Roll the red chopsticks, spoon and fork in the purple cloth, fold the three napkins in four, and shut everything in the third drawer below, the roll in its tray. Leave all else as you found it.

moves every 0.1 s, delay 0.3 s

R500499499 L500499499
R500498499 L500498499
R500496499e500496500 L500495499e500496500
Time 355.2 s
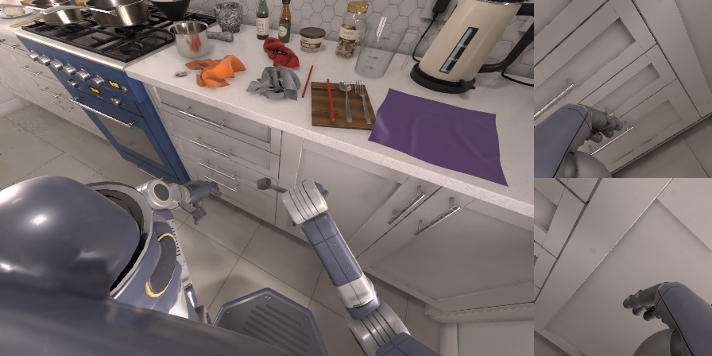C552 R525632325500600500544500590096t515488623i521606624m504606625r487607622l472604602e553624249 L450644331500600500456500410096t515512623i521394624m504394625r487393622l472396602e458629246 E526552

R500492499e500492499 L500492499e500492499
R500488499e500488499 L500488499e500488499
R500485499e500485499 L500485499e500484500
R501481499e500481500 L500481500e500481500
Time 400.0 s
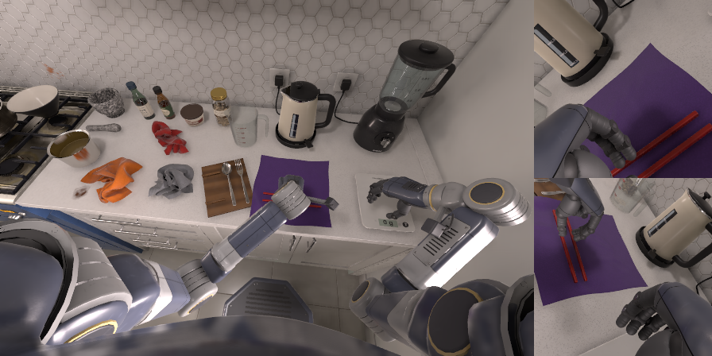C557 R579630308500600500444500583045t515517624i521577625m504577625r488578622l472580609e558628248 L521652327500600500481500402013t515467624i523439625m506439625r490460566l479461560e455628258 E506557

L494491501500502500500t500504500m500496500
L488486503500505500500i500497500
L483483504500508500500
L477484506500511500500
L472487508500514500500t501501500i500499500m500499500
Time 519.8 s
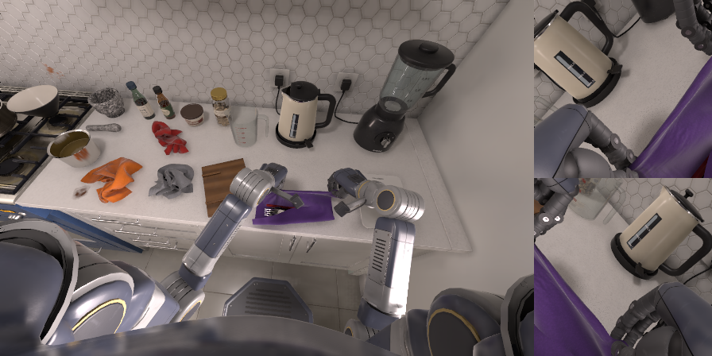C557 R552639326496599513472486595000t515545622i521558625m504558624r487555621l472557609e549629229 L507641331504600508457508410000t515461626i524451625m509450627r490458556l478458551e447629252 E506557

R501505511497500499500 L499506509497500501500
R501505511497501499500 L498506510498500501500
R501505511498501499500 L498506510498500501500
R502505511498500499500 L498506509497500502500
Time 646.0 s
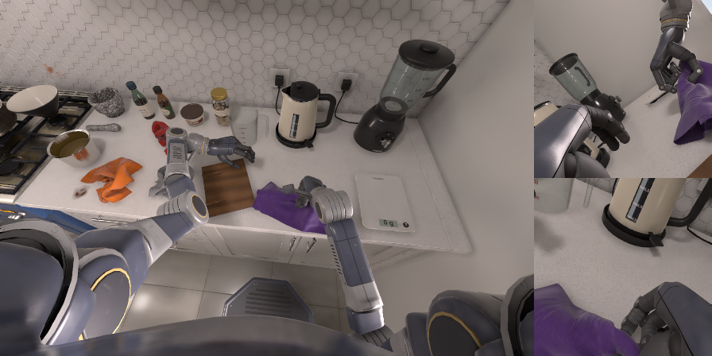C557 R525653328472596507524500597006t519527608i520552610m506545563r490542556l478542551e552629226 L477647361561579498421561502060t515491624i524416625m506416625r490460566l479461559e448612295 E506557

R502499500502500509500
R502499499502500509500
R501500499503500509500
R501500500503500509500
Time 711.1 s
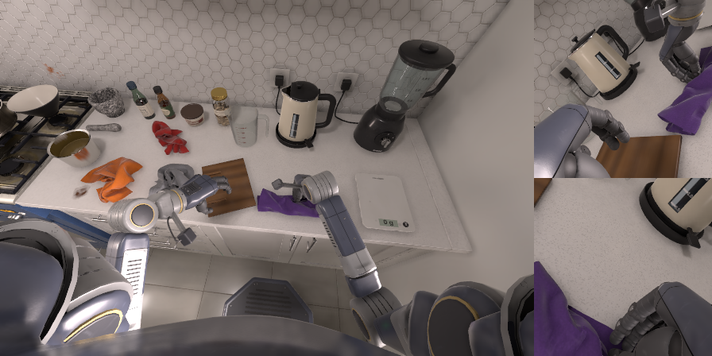C557 R524659331492599486506514599002t515538625i521555625m504555624r488557622l473559609e558629244 L462632316517596520440526425061t515491624i524415625m507415626r490460566l478461560e431621218 E506557

R500504498i500503501
Rm500503502
hold
Ri500504501
Rm500504503
Rt500497500i500507501m500507503r500503500l500502500
R500503499500500500500i500508501m500508503
R500504500t500496500i501510501m500511503r500504500l500504500
R500504501501500499500t500497500i501509501m500512502
R501504501501500499500t500495500i501511501m500515502r500504500l500505500
R501504502501500500500i500510501m500513502
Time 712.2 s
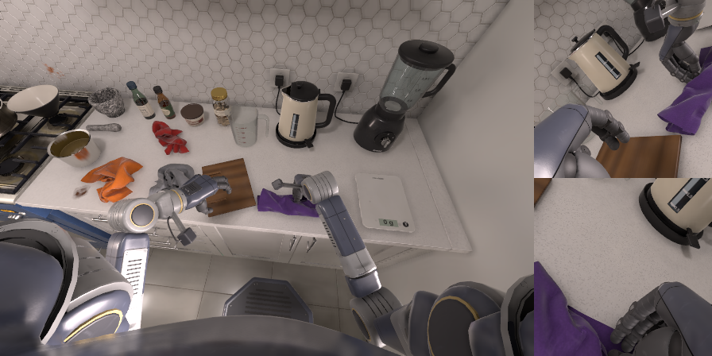C557 R524659332492599487506514599007t515535625i521558625m504556625r488559622l472561609e558629244 L462632316517596520440526425061t515491624i524415625m507415626r490460566l478461560e431621218 E506557

R501504502501500500500t500495500i500512501m500514502r500505500l500505500
R501504502501500500500m500512502
R500504501501500500500t500495500i500510501m500513502r500505500l500504500
R501505501l500503500
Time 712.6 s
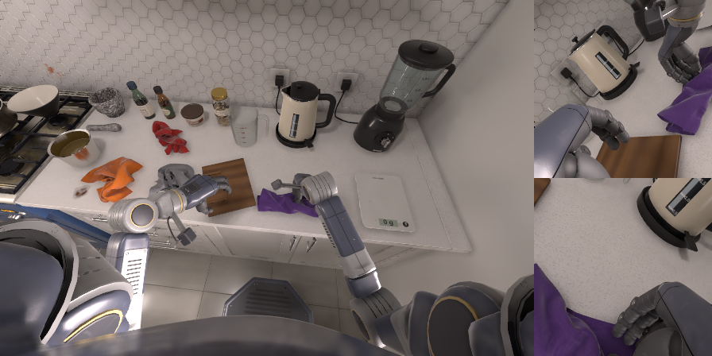C557 R525659333493599489506511599019t515531624i521565625m504565624r488563622l472565609e558629244 L462632316517596520440526425061t515491624i524415625m507415626r490460566l478461560e431621218 E506557

R501504501500500500500t500495500i500508500m499510502r500504500l500504500
R501504502t500495500
R501504502500500500500t500494500m499508502r500502500l500503500
R501504501i500503501
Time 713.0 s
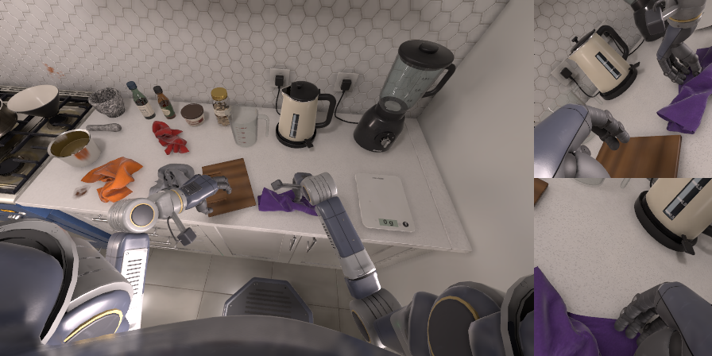C557 R524659334493599492506509599031t515527624i521572625m504572624r488568622l472570609e558629244 L462632316517596520440526425061t515491624i524415625m507415626r490460566l478461560e431621218 E506557

R501504500t501504499i500501500m500503501l501500500
Rt501510499i500497500m500500501l500499500
Rt501514498i500494499m500497500
Rr500499500
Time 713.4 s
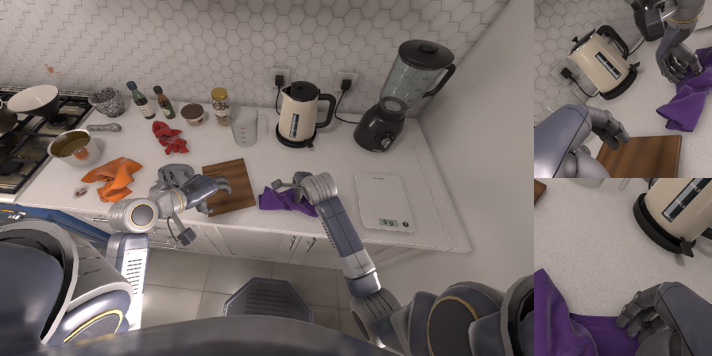C557 R525659335493600493506507600039t515522624i521577625m504575625r488571622l472574609e558629244 L462632316517596520440526425061t515491624i524415625m507415626r490460566l478461560e431621218 E506557

Rt500506499i500496500m500498500r500498500l500499500
Rt499488502i500500501m500499502r500501500l500501500
Rm500500502
hold
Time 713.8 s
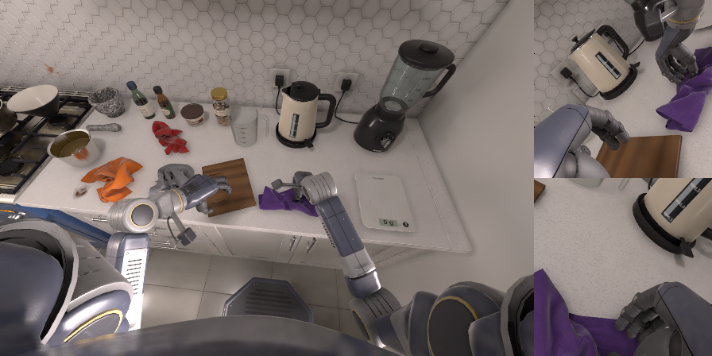C557 R525659335493600493506507600022t516534622i521572624m504572624r488571622l472573609e558629244 L462632316517596520440526425061t515491624i524415625m507415626r490460566l478461560e431621218 E506557

hold
R500499499500500500500t500499500i500500501r500499500
R500498498t500501500r500497500l500498500
R500493499499501500500t501506499i500497499m500499500r500494500l500494500
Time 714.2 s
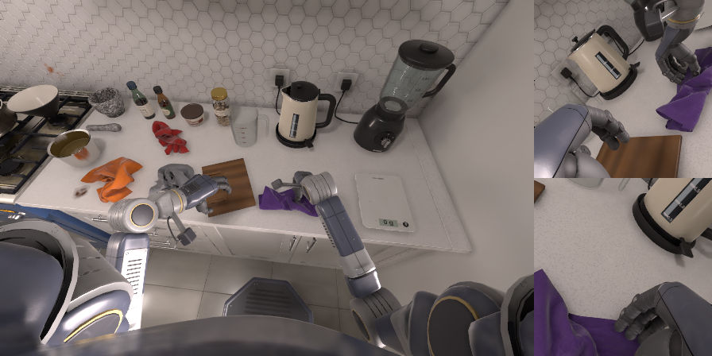C557 R525659335493600493506507600032t515524624i521571625m504570625r488572622l472573609e558629244 L462632316517596520440526425061t515491624i524415625m507415626r490460566l478461560e431621218 E506557

R501487500t500501500i500498499r500499500l500499500
R503481501500500500500
R505480500501499501500
R511481500501498501500t500499500
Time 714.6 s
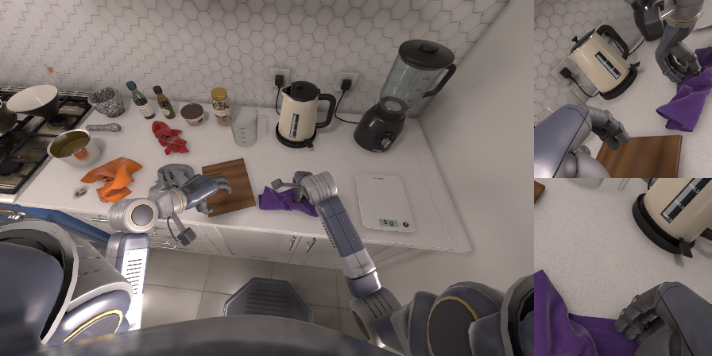C557 R525658335493599493506508599031t515524624i521570626m504571626r488569622l472571609e558629245 L462632316517596520440526425061t515491624i524415625m507415626r490460566l478461560e431621218 E506557

R518483500501497501500
R525485499502496501500
R530488498502496501500
R533489498503495502500
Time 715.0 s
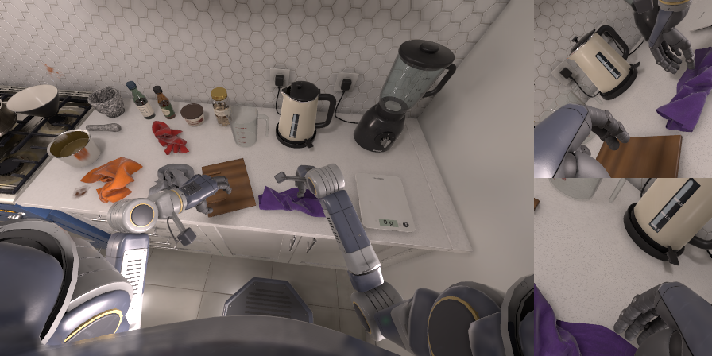C557 R527650335493599493505507600030t515524624i521569625m504570625r488570622l472572609e559628247 L462632316517596520440526425061t515491624i524415625m507415626r490460566l478461560e431621217 E506557

R533490498503495502500
R529491498502496501500
R524492498502497501500
R517494499502498501500
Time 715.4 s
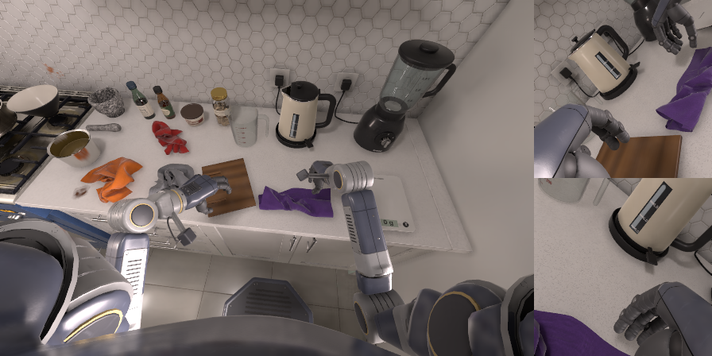C557 R539644335491599496499504600030t515524624i521569625m504570625r488570622l472572609e559629244 L462632316517596520440526425061t515491624i524415625m507415626r490460566l478461560e431621217 E506557

R510497499501498500500
R505498499
L500500499
R500500499
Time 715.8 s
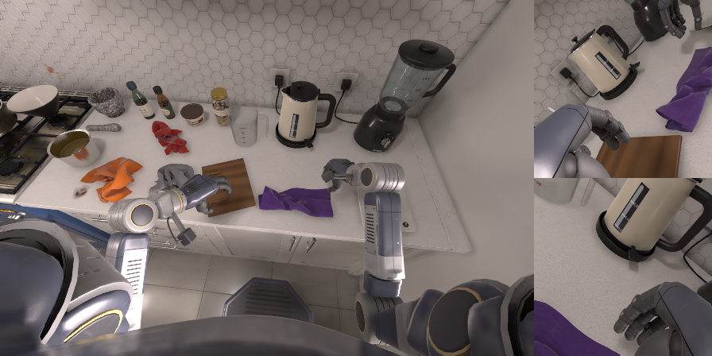C557 R550641335489599499494500600030t515524624i521569625m504570625r488570622l472572609e559629243 L462632316517596520440526425061t515491624i524415625m507415626r490460566l478461560e431621217 E506557

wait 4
R499500499
hold
R500500499
hold
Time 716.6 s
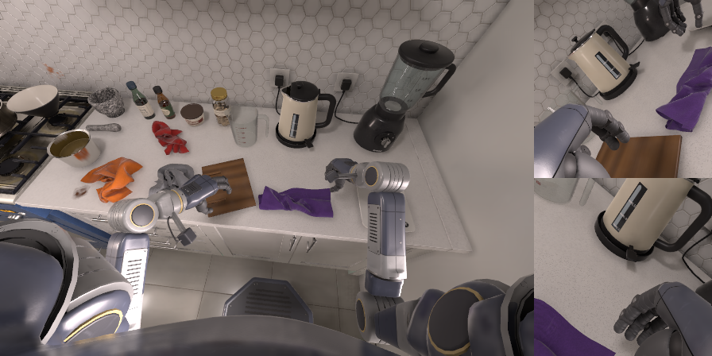C557 R551641335489599499493500600030t515524624i521569625m504570625r488570622l472572609e560629243 L462632316517596520440526425061t515491624i524415625m507415626r490460566l478461560e431621217 E506557

hold
R499500499t500495500i500505500m500505500r500505500l500505500
R498501498500501500500
R496503497500502500500t500491500i500509500m500509500r500509500l500508500
R494504496500503499500t500497500i500504500m500503500r500503500l500503500
R492505495500503499500t500491500i500509500m500509500r500509500l501507500
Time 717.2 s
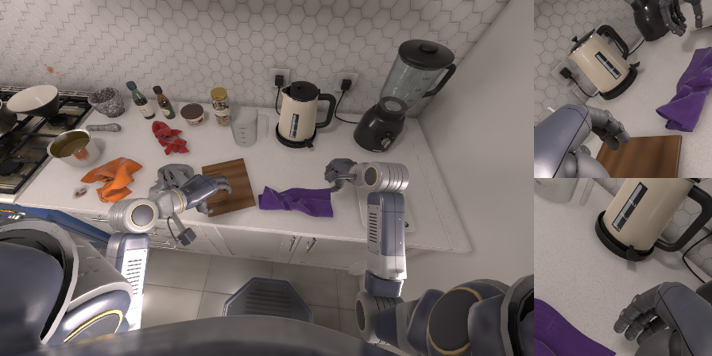C557 R551641335489599499493500600032t515523624i521570625m504571625r488571622l472573609e559629243 L462632316517596520440526425061t515491624i524415625m507415626r490460566l478461560e431621217 E506557

R492505495500503499500t500497500i500503500m500503500r500503500l501503500
R492505495500504499500t500489500i500510500m500510500r500510500l500510499
R491506495500504499500t500497500i500502500m500502500r500502500l500503500
R491506495500503499500t500490500i500509500m500509500r500510500l501505499
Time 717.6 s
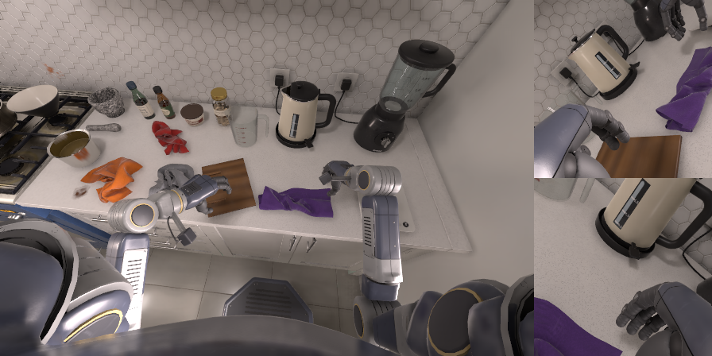C557 R548643334490600499496501600048t515516624i521579625m504579625r488579622l472581610e557629241 L462632316517596520440526425061t515491624i524415625m507415626r490460566l478461560e431621217 E506557

R491506495500503499500t500491500i500508500m500508500r500509500l501504499
R491506495500503499500m500508500
R491507495500503499500l499504499
R491508494l499503499
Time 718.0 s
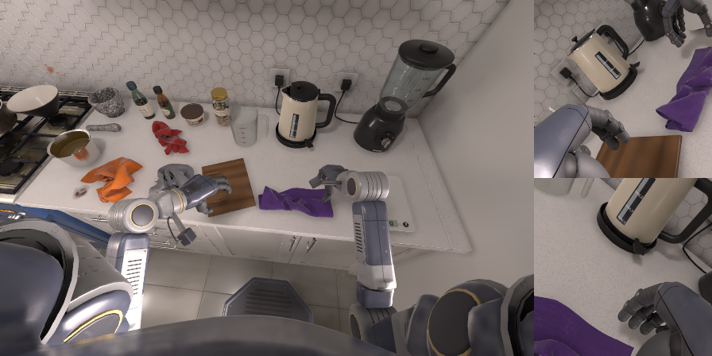C557 R545645332492600499502501600064t515507624i521586625m504586625r488587622l473588609e555629238 L462632316517596520440526425061t515491624i524415625m507415626r490460566l478461560e431621218 E506557

R492508494500501500500
R493508494
R493509495
R495510496
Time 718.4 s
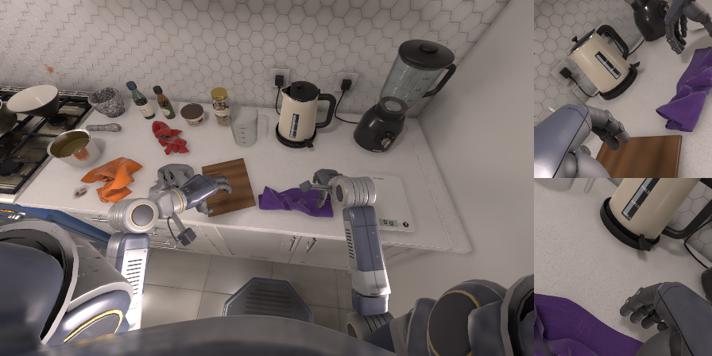C557 R541649330493600499506501600079t514499624i521593625m504594625r487595622l472594608e553629234 L462632316517596520440526425061t515491624i524415625m507415626r490460566l478461560e431621218 E506557

R497511497
R499511498
R500510499
R501507499
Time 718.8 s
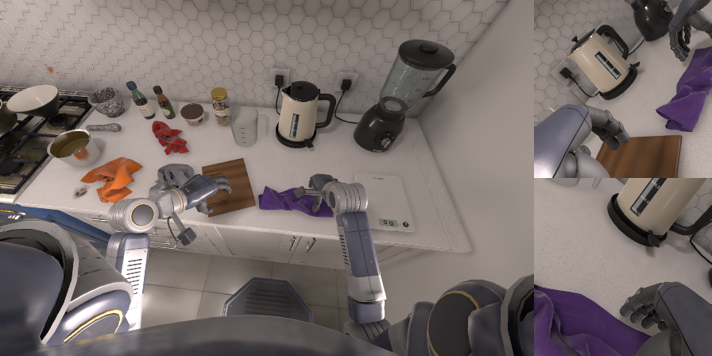C557 R538653329493600499506501600079t514499624i521593625m504594625r487595622l472595607e551629230 L462632316517596520440526425061t515491624i524415625m507415626r490460566l478461560e431621218 E506557

R501504499
hold
R500500499
hold
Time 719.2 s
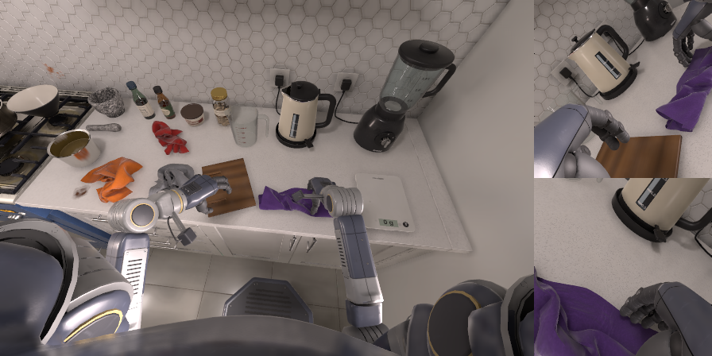C557 R538657328493600499506501600079t514499624i521593625m504594625r487595622l472595607e550629229 L462632316517596520440526425061t515491624i524415625m507415626r490460566l478461560e431621218 E506557

hold
R500500499
R500502499
R500503499
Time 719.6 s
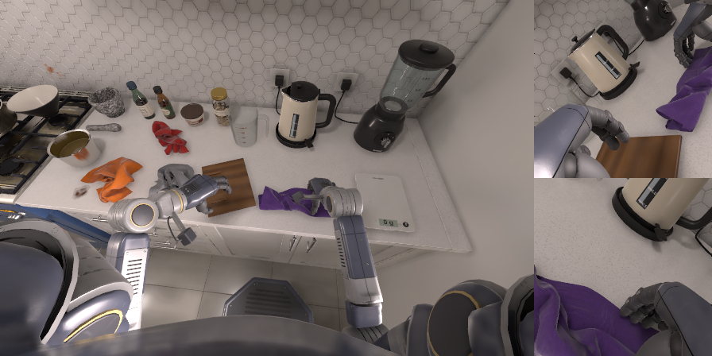C557 R538658328493600499506501600079t514499624i521593625m504594625r487595622l472595607e550629229 L462632316517596520440526425061t515491624i524415625m507415626r490460566l478461560e431621218 E506557

R500503499t501501500
R500503499
R500503499
R500503499
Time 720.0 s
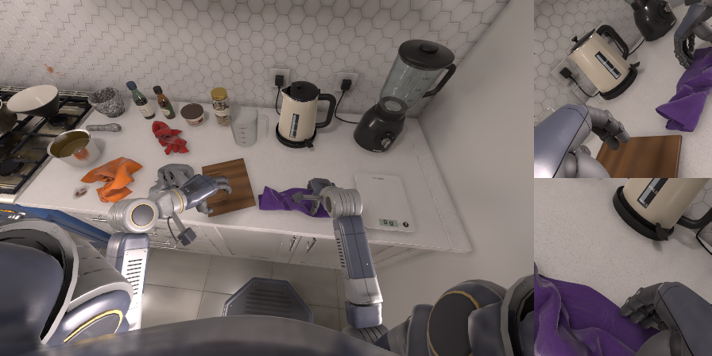C557 R538658329493600499506501600079t514499624i521593625m504594625r487595622l472595607e550629229 L462632316517596520440526425061t515491624i524415625m507415626r490460566l478461560e431621218 E506557

hold
R500503499
Rt501502501
hold
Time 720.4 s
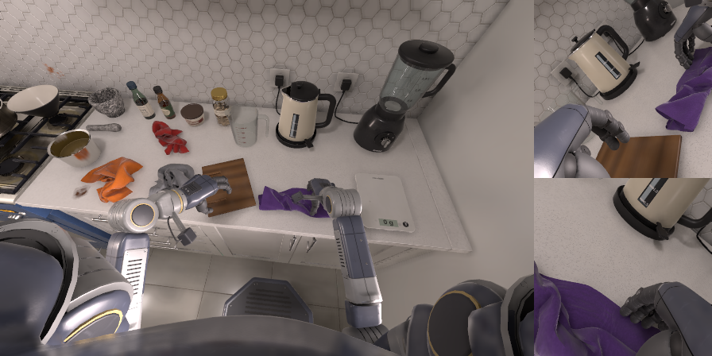C557 R538659329493600499506501600080t515499624i521593625m504594625r487595622l472595607e550629229 L462632316517596520440526425061t515491624i524415625m507415626r490460566l478461560e431621218 E506557

Rt501503501
hold
hold
Rt500503500
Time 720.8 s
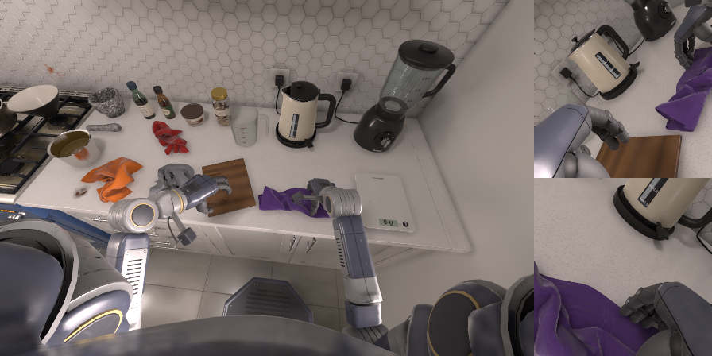C557 R538659329493600499506501600080t515498624i521593625m504594625r487595622l472595607e550629229 L462632316517596520440526425061t515491624i524415625m507415626r490460566l478461560e431621218 E506557

Ri500498500m500498500r500499500l500499501
R500503498t500502500m500499500r500493500l500495502
Rt500507501i500495500m500497500l500495502
R500504497t500512501i500493501m500496500r500494500l501495501
R500504496t500513500m500495500
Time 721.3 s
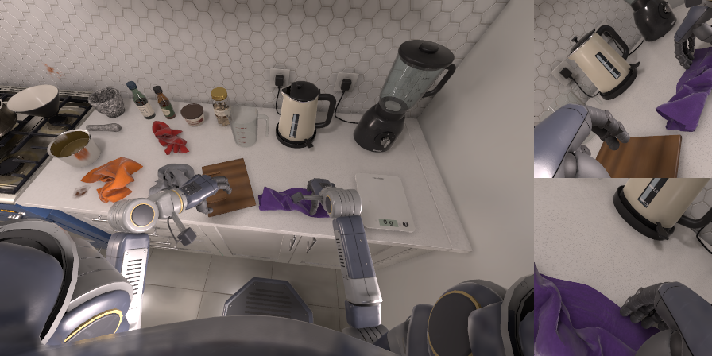C557 R538659329493600499506501600079t515500624i521593625m504594625r487594622l472594607e550629229 L462632316517596520440526425061t515491624i524415625m507415626r490460566l478461560e431621218 E506557

R500504496t500512500i500495500m500496500r500497500l500498500
R500503497t500510500i500496499m500496500r500497500l500498500
R500503497t501509500i500495499m500494500r500495500l500495500
R500504497499500500500t501510499i500494499m500493500r500494500l500494500
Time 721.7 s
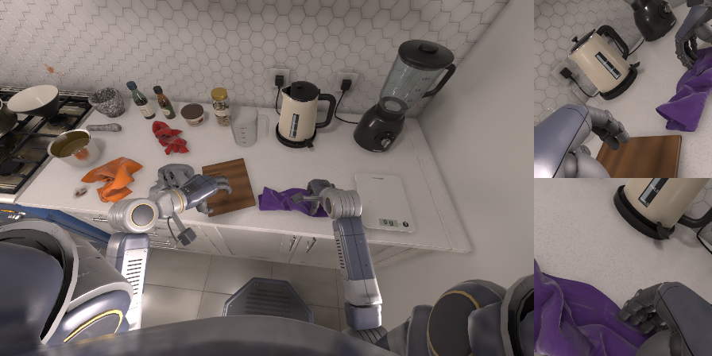C557 R538659328493600499506501600068t515505625i521586626m504590625r488587622l473588609e549629228 L462632316517596520440526425061t515491624i524415625m507415626r490460566l478461560e431621218 E506557

R500504497t500510499i500494500m500493500r500494500l500494500
R500503496t500508499i500495500m500494500r500494500l500495500
R500503496i500496500m500494500r500493500l500494500
R500504496t500502500i500497500r500494500l500495500
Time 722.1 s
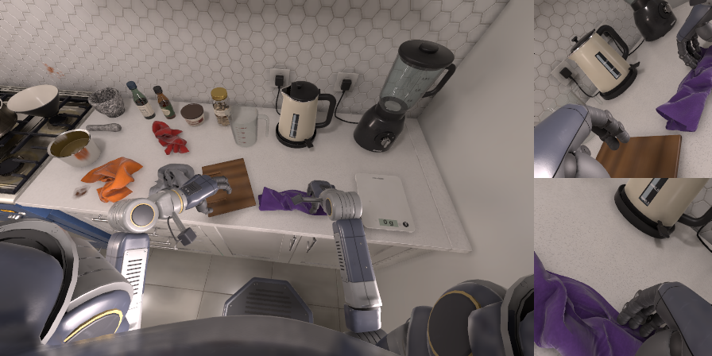C557 R537659327493600499506502600053t515514624i521580625m504584625r488582622l473583609e549629227 L462632316517596520440526425061t515491624i524415625m507415626r490460566l478461560e431621218 E506557

R500504496i500499500r500497500l500498500
R500504496t500498501i500501501m500499501r500501500l500502500
R500504496t500496501i500503500m500500501r500504500l500504500
R500504496t499495501i500503500l500504500
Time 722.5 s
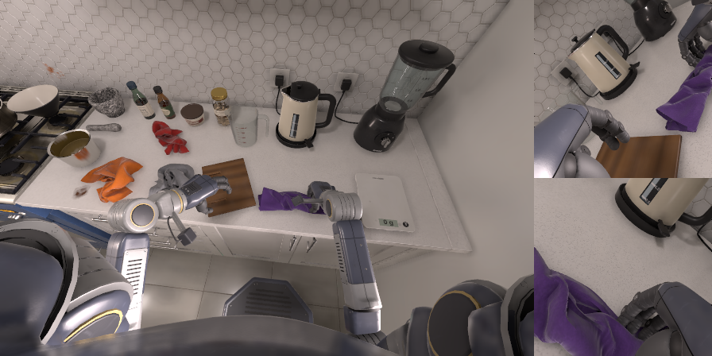C557 R537659326493600499506502600040t515521624i521574625m504577624r488574622l473575609e548628226 L462632316517596520440526425061t515491624i524415625m507415626r490460566l478461560e431621218 E506557

R500504496t499496500i500503500
hold
Rt500498500
Rm500499501
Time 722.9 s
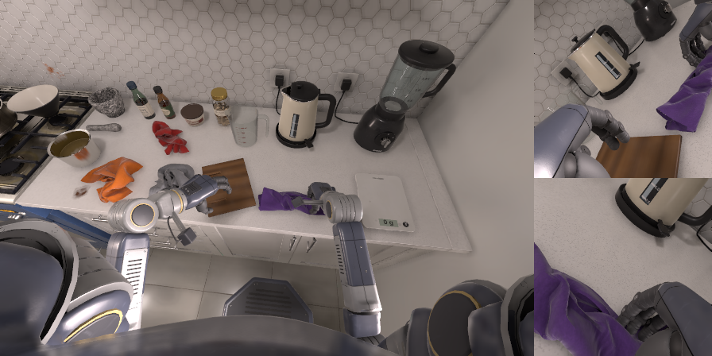C557 R538659325493600499506501600045t515518625i521577625m504578625r488577622l472579609e547628225 L462632316517596520440526425061t515491624i524415625m507415626r490460566l478461560e431621218 E506557

Rt500499500
hold
hold
Rm499499502
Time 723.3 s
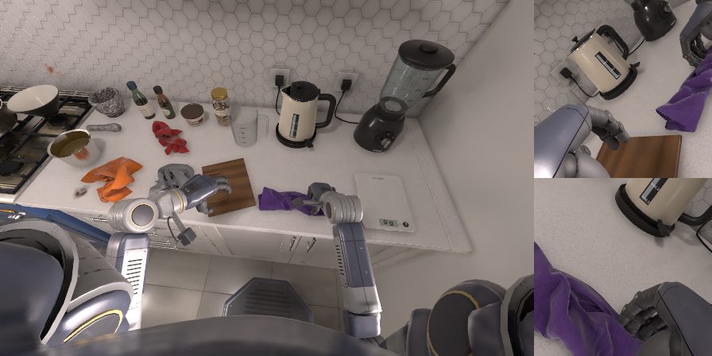C557 R538659325493600499506501600047t515516624i521577625m504578625r488577622l472579609e547628224 L462632316517596520440526425061t515491624i524415625m507415626r490460566l478461560e431621218 E506557

hold
hold
Rt500501500
hold
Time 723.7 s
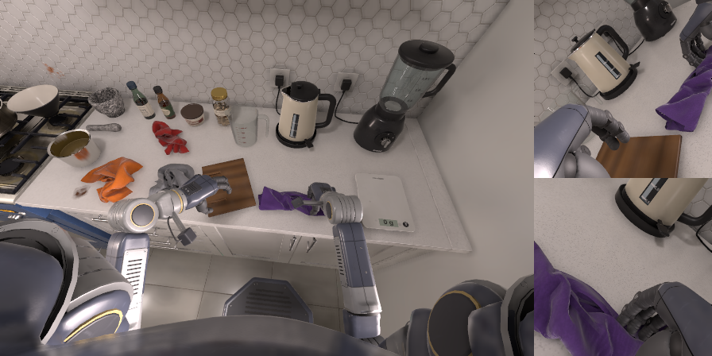C557 R538659325493600500506501600047t515515624i521578625m504578625r488578622l472579609e547628224 L462632316517596520440526425061t515491624i524415625m507415626r490460566l478461560e431621218 E506557

hold
hold
hold
Rt500503500i500497500m500497500r500498500l500498500
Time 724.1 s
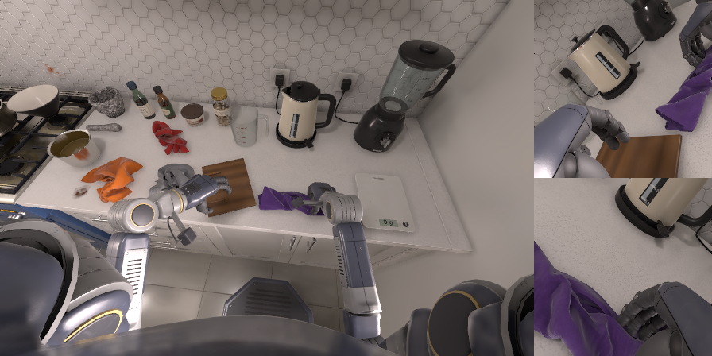C557 R537659325493600500506500600047t515515624i521578625m504577626r488578622l472579609e547628224 L462632316517596520440526425061t515491624i524415625m507415626r490460566l478461560e431621218 E506557

R500504497t500504500i500498500m500498500r500494500l500494500
Rt501508499i500496499m500497499
R500503496t501512498i500494499m500496499r500495500l500496500
Rl500498500
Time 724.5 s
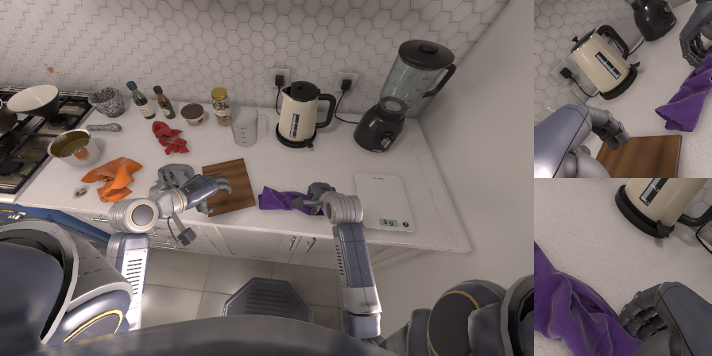C557 R537659325493600500506500600046t515516624i521577625m504577626r488577622l472579609e547628224 L462632316517596520440526425061t515491624i524415625m507415626r490460566l478461560e431621218 E506557

R500502497t500507499i500496500m500496500r500497500l500497500
R500502497t500505500i500496500m500496501r500497500l500497500
Rr500496500l500497500
R500503497t500505499i500496499m500496500r500496500l500497500
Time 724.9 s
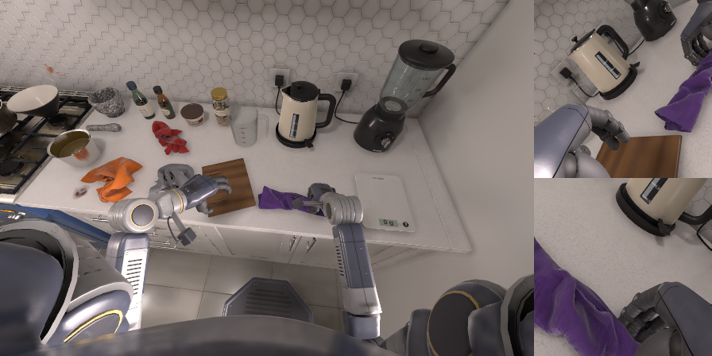C557 R537659324493600499506501600030t516527623i521571625m504573624r488571622l472573609e547628224 L462632316517596520440526425061t515491624i524415625m507415626r490460566l478461560e431621218 E506557

Rt500505499i500496499m500496500r500496500l500496500
R500503497t500505499i500496500
R500502497
R500502497t500504499i500497500m500498500r500498500l500498500
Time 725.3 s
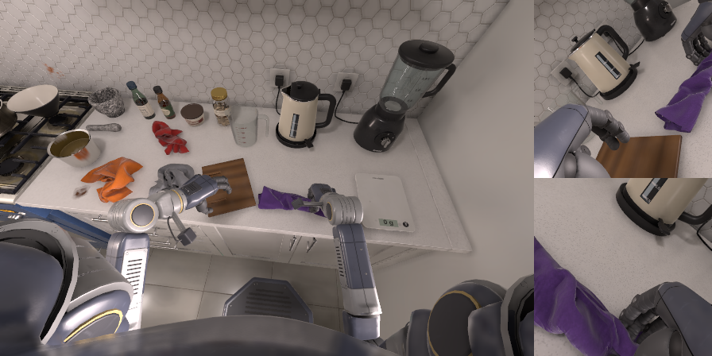C557 R537659324493600499506501600023t516531623i521568625m504569624r488567622l472569609e546628223 L462632316517596520440526425061t515491624i524415625m507415626r490460566l478461560e431621218 E506557

R500503497t500504499i500496499m500497500r500497500l500497500
R500503497500500500500t500504499
Rt500505499
Rm500498500
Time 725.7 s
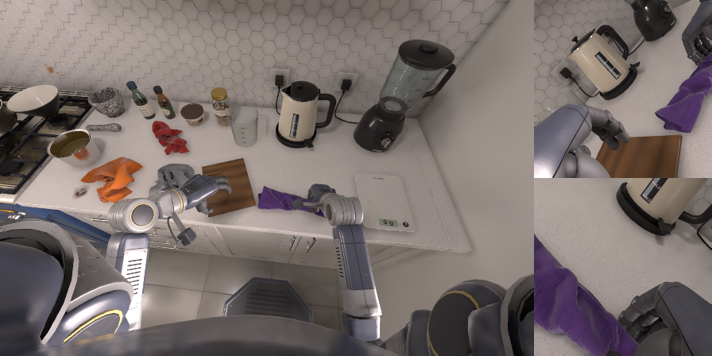C557 R537659323493600499506502600017t516533623i521565625m504566624r488564622l472566609e546628223 L462632316517596520440526425061t515491624i524415625m507415626r490460566l478461560e431621218 E506557

Ri500496499r500498499l500499500
Rm500498500
Rt500506499m500498500
R500500499500500500500m500498500r500498500
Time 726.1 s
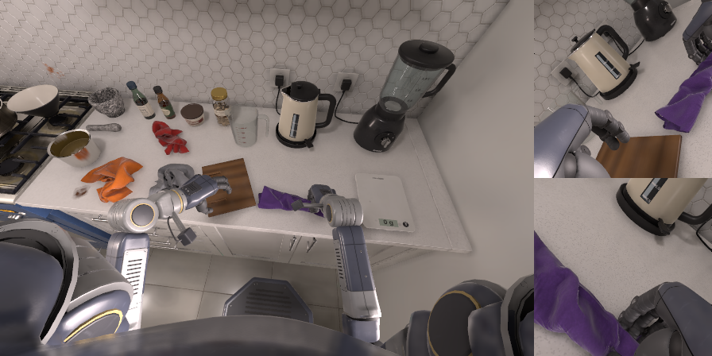C557 R537659323493600500506501600016t516533623i521565624m504565624r488563622l472564609e546628222 L462632316517596520440526425061t515491624i524415625m507415626r490460566l478461560e431621218 E506557

Rt500504499i499497500m500499500r500499500l500501500
R500502499t500498500i499501500m500502500r500503500l500504500
R500502498499500501500t500492501i500505501m500506501r500508500l500509500
R500500498t500493501i500504501m500504501r500506500l501506500
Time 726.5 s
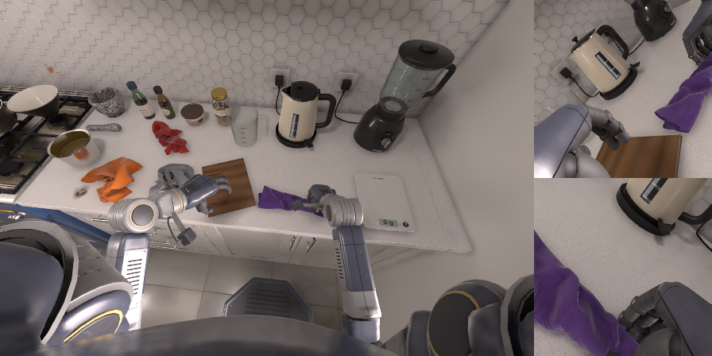C557 R537659323493600500506501600016t515533623i521564624m504564624r487562622l472563609e546628222 L462632316517596520440526425061t515491624i524415625m507415626r490460566l478461560e431621218 E506557

R501497499t500489501i500508501m500508502r500507500l501508500
R500494499t500495500i500505500m500506501r500502500l500503500
R500488500t500494500i500506500m500508500r500505500l500505500
R500482500t500498500i500501500m500502500r500502500l500502500
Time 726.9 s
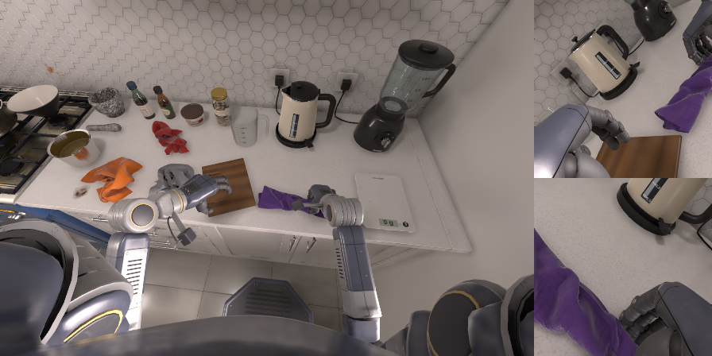C557 R537659323493600499506501600025t515527624i521567625m504567624r487568622l472570609e546628223 L462632316517596520440526425061t515491624i524415625m507415626r490460566l478461560e431621218 E506557

R503479499500499500500t500498500i500501500m500501500r500504500l500503500
R506477499500498501500t500499500r500502500
R512474499501495502500
R517471500501491502500
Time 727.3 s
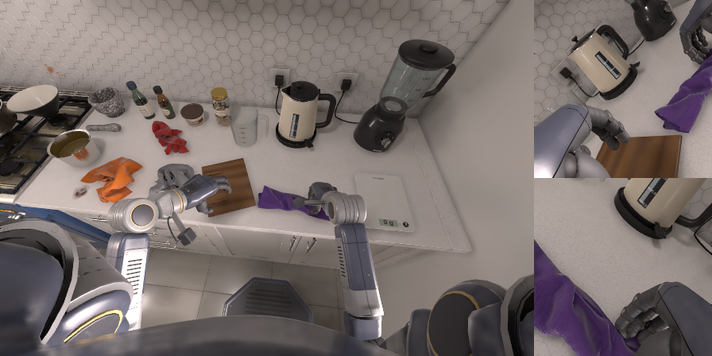C557 R537654323493600499506502600039t515520624i521574626m504575625r487573622l473575609e547628224 L462632316517596520440526425061t515491624i524415625m507415626r490460566l478461560e431621218 E506557

R517474500500491502500
R514481500500494502500
R508489499500497501500
hold
